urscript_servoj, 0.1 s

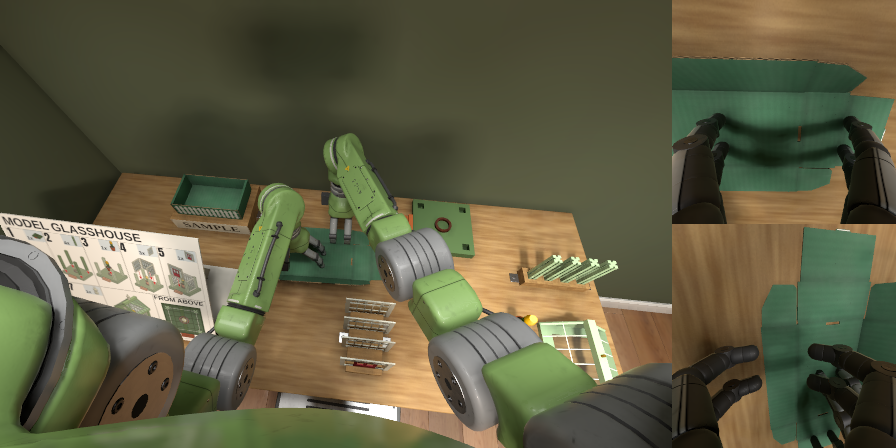R joints -28 30 28 27 144 121 -18, 504 52 807, -24 -2 -97, -97 -6 24, 47, tips 18 -32 130, 18 31 131, -18 32 131, -18 -32 131. L joints -6 -29 58 69 41 -121 -40, 418 166 794, 0 0 -100, -6 100 0, 126, tips 19 74 147, 18 -73 147, -18 -74 146, -18 73 146. Torso joints 730. Base. Head 8 60. Camera 97 10 1560, 49 7 -87, 14 -99 0
servoj([-0.4839, 0.5195, 0.4961, 0.4728, 2.5096, 2.1188, -0.3058]) # right
rq_move(159) # right
set_thumb([0.018, -0.032, 0.130]) # right
set_index([0.018, 0.031, 0.131]) # right
set_middle([-0.018, 0.032, 0.131]) # right
set_ring([-0.018, -0.032, 0.131]) # right
servoj([-0.0968, -0.5086, 1.0133, 1.2025, 0.7163, -2.1066, -0.6895]) # left
rq_move(0) # left
set_thumb([0.019, 0.074, 0.147]) # left
set_index([0.018, -0.073, 0.147]) # left
set_middle([-0.018, -0.074, 0.146]) # left
set_ring([-0.018, 0.073, 0.146]) # left
set_torso([0.730])
set_base([0.000, 0.000, 0.0000])
set_head([0.1395, 1.0479])

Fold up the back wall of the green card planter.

servoj([-0.4817, 0.5708, 0.4047, 0.4597, 2.5552, 2.0394, -0.2688]) # right
set_thumb([0.018, -0.033, 0.131]) # right
set_index([0.018, 0.031, 0.130]) # right
servoj([-0.1202, -0.4861, 0.9822, 1.1826, 0.6676, -2.0796, -0.6860]) # left
rq_move(20) # left
set_thumb([0.019, 0.073, 0.147]) # left
set_index([0.018, -0.066, 0.149]) # left
set_middle([-0.018, -0.072, 0.147]) # left
set_ring([-0.018, 0.073, 0.147]) # left
set_base([0.000, 0.000, -0.0002])
set_head([0.1392, 1.0452])
